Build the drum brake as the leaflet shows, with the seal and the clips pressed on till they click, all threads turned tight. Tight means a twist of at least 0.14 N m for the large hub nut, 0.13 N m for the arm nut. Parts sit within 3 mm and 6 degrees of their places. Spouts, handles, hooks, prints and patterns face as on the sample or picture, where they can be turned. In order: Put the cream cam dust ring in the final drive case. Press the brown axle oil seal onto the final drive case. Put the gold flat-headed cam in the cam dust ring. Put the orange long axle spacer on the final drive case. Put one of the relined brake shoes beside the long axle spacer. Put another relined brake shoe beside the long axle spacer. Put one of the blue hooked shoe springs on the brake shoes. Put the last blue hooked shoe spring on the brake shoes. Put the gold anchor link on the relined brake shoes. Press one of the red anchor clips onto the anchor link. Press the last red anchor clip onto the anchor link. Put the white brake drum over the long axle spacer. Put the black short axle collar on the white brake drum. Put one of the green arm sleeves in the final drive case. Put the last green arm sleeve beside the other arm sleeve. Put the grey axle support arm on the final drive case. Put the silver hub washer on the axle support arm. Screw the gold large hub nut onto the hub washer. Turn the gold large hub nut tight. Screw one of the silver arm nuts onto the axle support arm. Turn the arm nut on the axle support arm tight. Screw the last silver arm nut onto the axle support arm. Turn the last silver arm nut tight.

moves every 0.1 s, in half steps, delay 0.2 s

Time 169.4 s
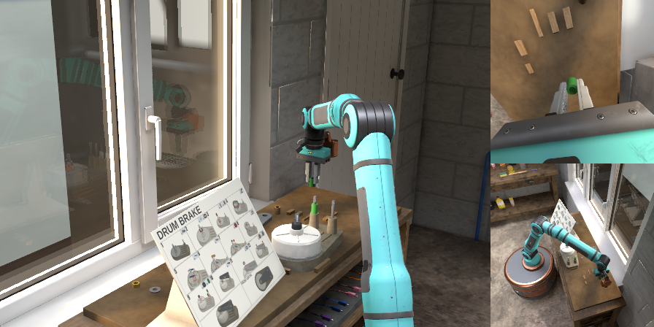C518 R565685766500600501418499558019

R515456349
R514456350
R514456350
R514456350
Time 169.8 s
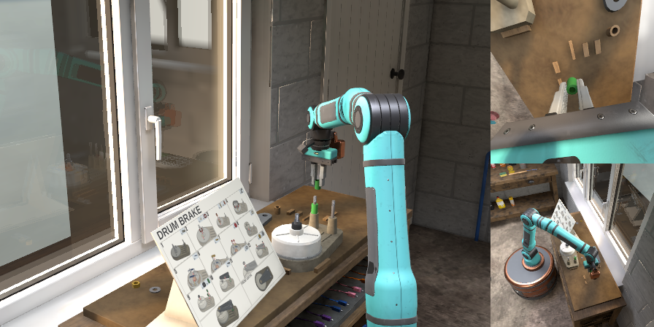C518 R567678743500600501418499558019

R515456349
R516456349
R516458349
R513462353
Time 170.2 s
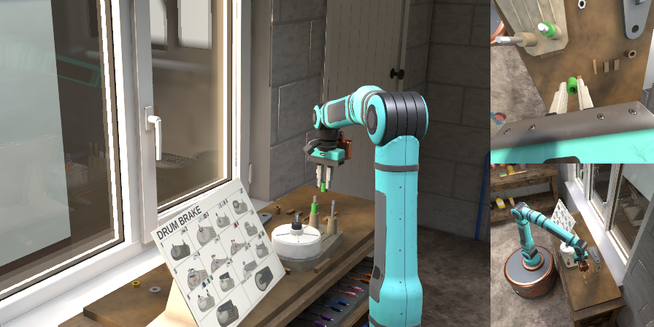C518 R569673722500600501418499558019

R510476380
R508490411
R505500448
hold
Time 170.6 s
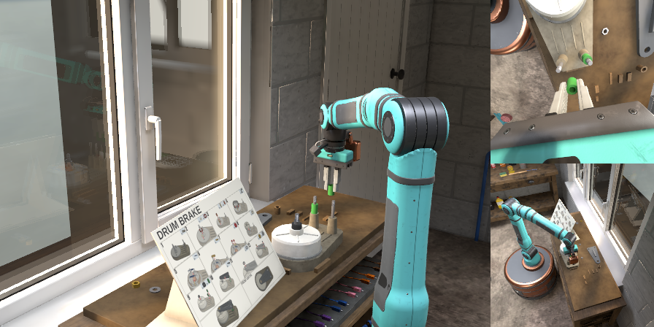C518 R571668701500600501418499558019

hold
hold
hold
R500500497
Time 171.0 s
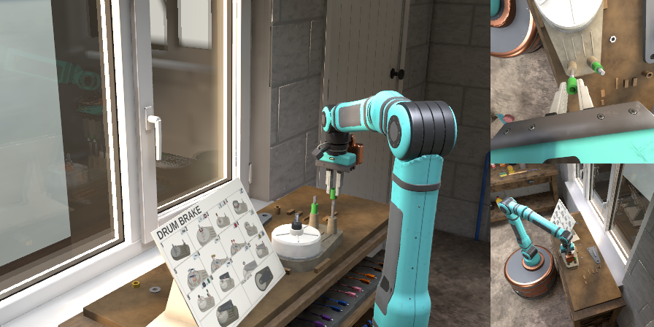C518 R572668696500600500418500558019

R500506497
R500514497
R500524497
R500538497502500499500
R502550499
